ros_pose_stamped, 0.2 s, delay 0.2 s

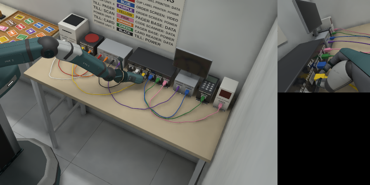R 602 617 891, 3 86 -51, 100 -7 -6, 3, tips 14 34 124, 16 58 126, 7 45 64. Base. Camera 1048 -477 2039, -26 62 -74, 89 45 6
pose: {position: {x: 0.6018, y: 0.6170, z: 0.8909}, orientation: {x: -0.645, y: -0.582, z: -0.343, w: 0.357}}
gripper: {position: 0.0029}
thumb: {thumb_x: 0.0139, thumb_y: 0.0337, thumb_z: 0.1241}
index: {index_x: 0.0157, index_y: 0.0585, index_z: 0.1256}
middle: {middle_x: 0.0069, middle_y: 0.0448, middle_z: 0.0639}
base: {forward: 0.0000, left: 0.0000, turn_left: 0.000}

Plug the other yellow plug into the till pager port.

pose: {position: {x: 0.5967, y: 0.6299, z: 0.8906}, orientation: {x: -0.642, y: -0.585, z: -0.341, w: 0.359}}
gripper: {position: 0.0000}
thumb: {thumb_x: 0.0203, thumb_y: 0.0694, thumb_z: 0.1064}
index: {index_x: 0.0237, index_y: 0.0235, index_z: 0.1057}
middle: {middle_x: 0.0069, middle_y: 0.0448, middle_z: 0.0631}
base: {forward: 0.0000, left: 0.0000, turn_left: -0.001}
